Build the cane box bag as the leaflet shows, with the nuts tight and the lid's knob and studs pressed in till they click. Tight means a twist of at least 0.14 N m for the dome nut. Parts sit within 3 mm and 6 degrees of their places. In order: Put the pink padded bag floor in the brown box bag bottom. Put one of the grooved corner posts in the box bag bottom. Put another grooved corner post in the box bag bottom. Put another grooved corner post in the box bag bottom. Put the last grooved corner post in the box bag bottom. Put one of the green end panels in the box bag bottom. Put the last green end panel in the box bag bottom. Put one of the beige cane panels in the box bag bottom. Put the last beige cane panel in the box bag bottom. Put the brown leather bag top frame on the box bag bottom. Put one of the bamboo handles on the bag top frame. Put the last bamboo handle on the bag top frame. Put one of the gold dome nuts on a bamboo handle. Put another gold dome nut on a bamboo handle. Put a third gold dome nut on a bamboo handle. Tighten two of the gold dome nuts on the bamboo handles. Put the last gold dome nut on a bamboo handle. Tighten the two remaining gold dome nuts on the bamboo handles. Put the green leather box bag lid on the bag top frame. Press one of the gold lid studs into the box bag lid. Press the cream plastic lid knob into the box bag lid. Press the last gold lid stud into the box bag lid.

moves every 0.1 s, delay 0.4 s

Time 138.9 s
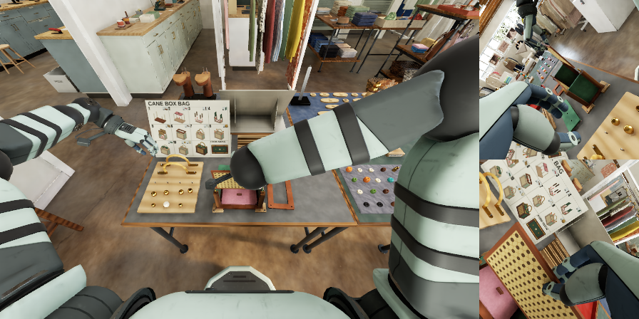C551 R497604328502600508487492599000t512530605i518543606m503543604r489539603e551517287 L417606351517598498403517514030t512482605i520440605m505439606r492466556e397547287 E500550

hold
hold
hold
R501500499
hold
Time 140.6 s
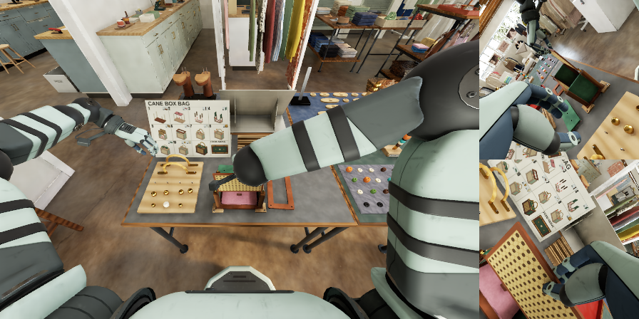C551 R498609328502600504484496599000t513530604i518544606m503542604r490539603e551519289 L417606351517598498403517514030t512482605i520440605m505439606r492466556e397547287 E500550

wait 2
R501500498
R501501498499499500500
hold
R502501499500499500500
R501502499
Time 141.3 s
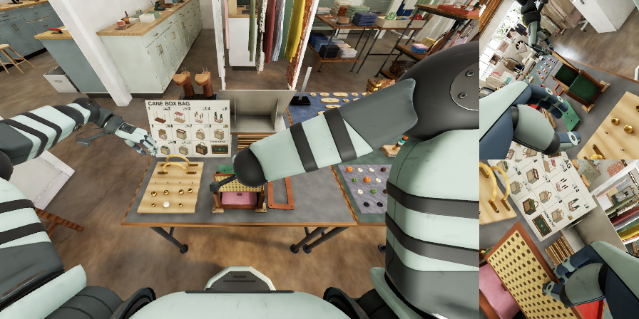C551 R498610328502600504484496599000t513530604i518544606m503542604r490539603e551520290 L417606351517598498403517514030t512482605i520440605m505439606r492466556e397547287 E500550

R501502499
R500502499
R499502499
R499502499
R500503498
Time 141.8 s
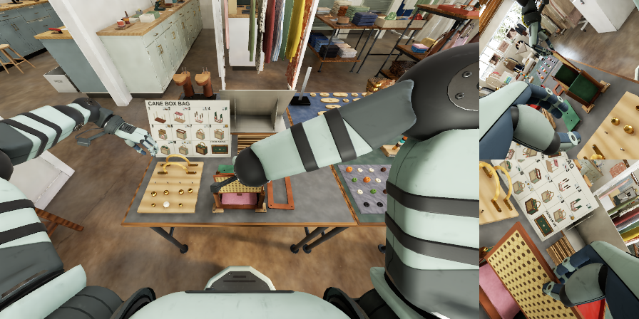C551 R498611328502600503483497598000t513530604i518544606m503542604r490539603e551520291 L417606351517598498403517514030t512482605i520440605m505439606r492466556e397547287 E500550

R501503498
R501503499
R502503499500500501500
R503503499500500502500
R504502499
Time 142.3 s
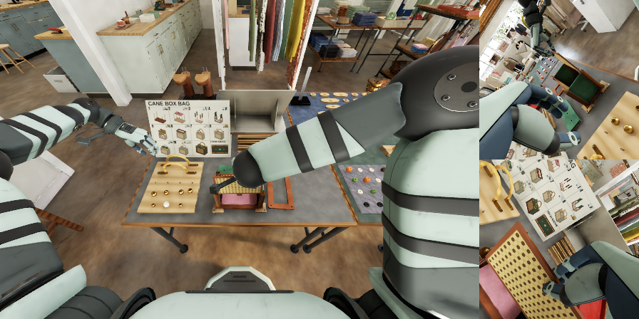C551 R498613328502600504483497598000t513530604i518544606m503542604r490539603e550521291 L417606351517598498403518514030t512482605i520440605m505439606r492466556e397547287 E500550

hold
hold
hold
R501511499501500502500
R502524499501501503500
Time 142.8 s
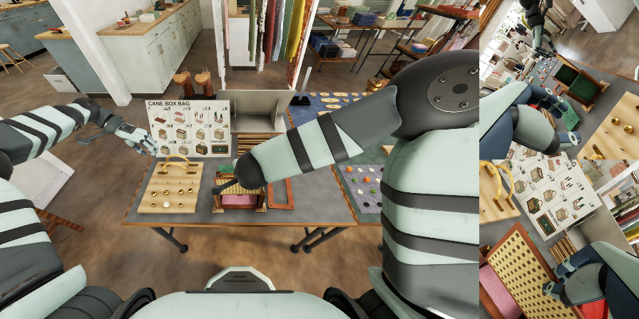C551 R498615328500600503483497598000t513530604i518544606m503542604r490539603e551522292 L417606351517598498403517514030t512482605i520440605m505439606r492466556e397547287 E500550

R502529499
R501529499
R500526499e492521515
R501522498
R501513498
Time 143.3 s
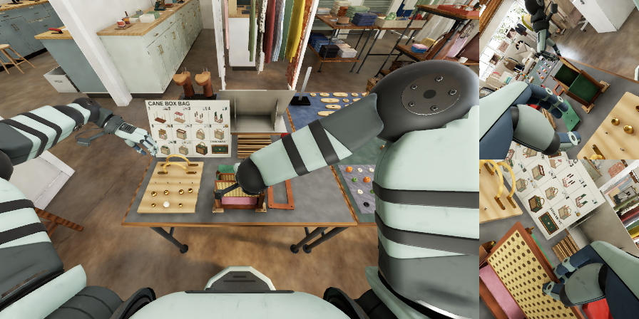C551 R499621328498600504484496599000t513530604i518544606m503542604r490539603e550525295 L417606351517598498403517514030t512482605i520440605m505439606r492466556e397547287 E500550

hold
R501499499
hold
hold
R501508499500499500500
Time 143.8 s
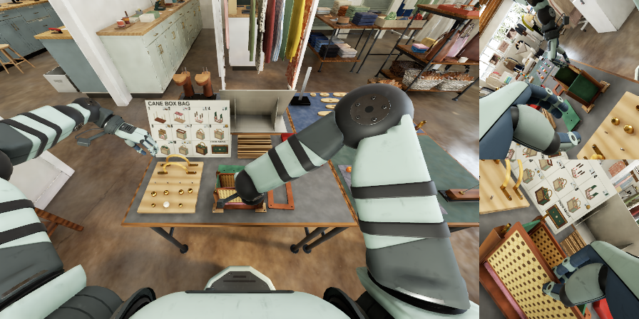C551 R498633328498600504484496599000t513530604i518543606m503542604r490539603e545534301 L417606351517598498403517514030t512482605i520440605m505439606r492466556e397547287 E500550

R501516499
R501519498
R500517498
R501511499
hold
hold
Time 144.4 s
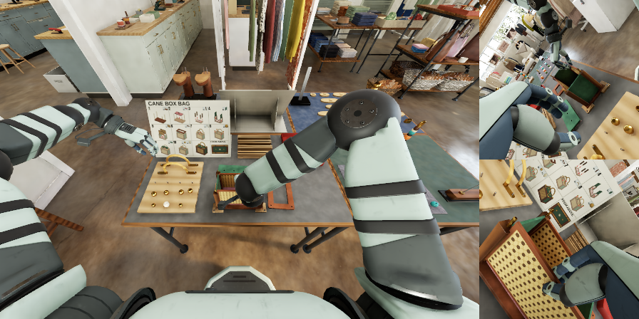C551 R498637328498600504483496598000t513530604i518544606m503542604r490539603e544537303 L417606351517598498403517514030t512482605i520440605m505439606r492466556e397547287 E500550

hold
Rt500507498i499496499m501500500r500498499
Rt501500500i500501500m500499500r500499500
Rt500499500m500501500r500501500
hold
Rt499500500i500502501m500502500r500502500
Ri500503501m500502500r500502500
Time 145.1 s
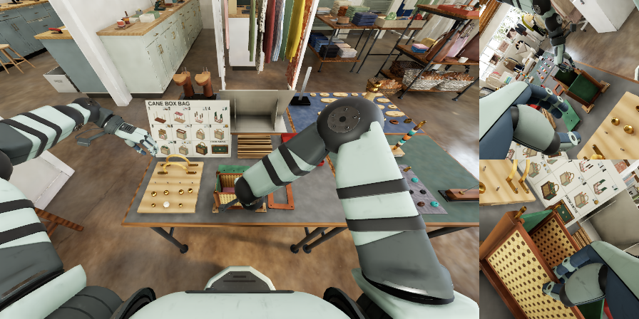C551 R498642328498600504483496598001t513530604i518544606m503542604r490539603e543541304 L417606351517598498403517514030t512482605i520440605m505439606r492466556e397547287 E500550

Rt500496499i500508500m500506500r500506500
Rt500493499i500512499m500510501r500509500
Ri500511499m500510501r500512500
Rt500497500i500507499m500507501r500508500
Ri500502500r500508500
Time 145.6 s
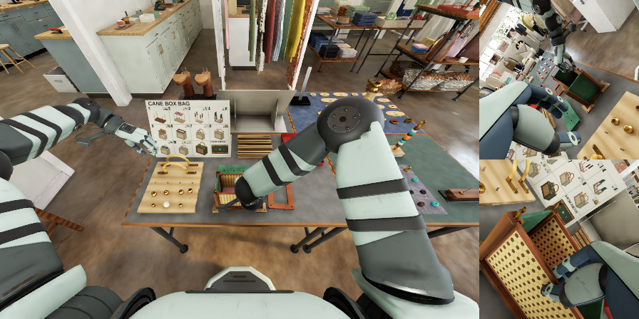C551 R498641328498600504483496598004t513527605i518545606m503544604r489540603e543540304 L417606351517598498403518514030t512482605i520440605m505439606r492466556e397547287 E500550

Rt500502501
Rt500502500
hold
hold
hold
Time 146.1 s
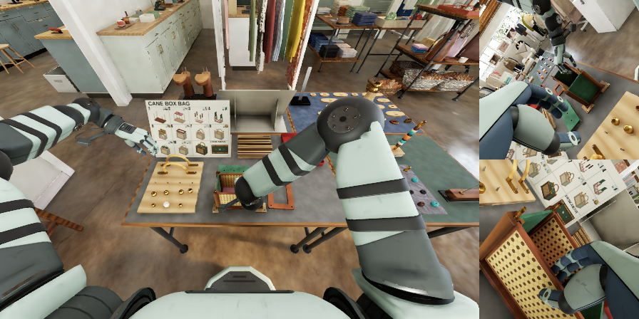C551 R498641328498600504483496598021t513521604i518556605m503555605r489553602e543540304 L417606351517598498403518514030t512482605i520440605m505439606r492466556e397547287 E500550

R501483499
R501467499499499501500t500498500i500502500m500502500r500502500
R505461501499494500500t500494500i500505500m500506500r500505500
R511463506500488500500t500491500i500508500m500509500r500509500
R518478512499480500500t500491500i500508500m500508500r500508500
R523493516498473500500e570515498
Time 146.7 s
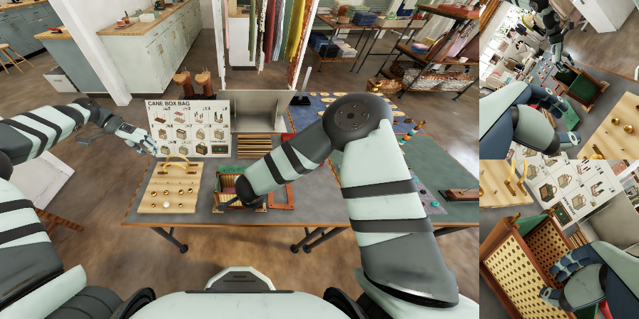C551 R498637328498600504483496598019t513523604i518556605m503555605r489556602e544538303 L417606351517598498403518514030t512482605i520440605m505439606r492466556e397547287 E500550

R526500517499470500500e568524496
R526501518500469500500
R525500517500469500500
R524499516500469499500
R524499516500469499500
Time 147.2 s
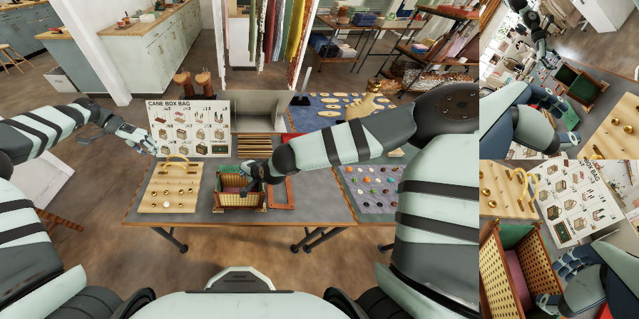C551 R506624334497600501450498587039t513514604i518565606m503565605r489565603e570532298 L417606351517598498403517514030t512482605i520440605m505439606r492466556e397547287 E500550

R525500517500469500500
R526501517500469500500
R525500517500469499500
R523500515501471499500
R520501512500475499500
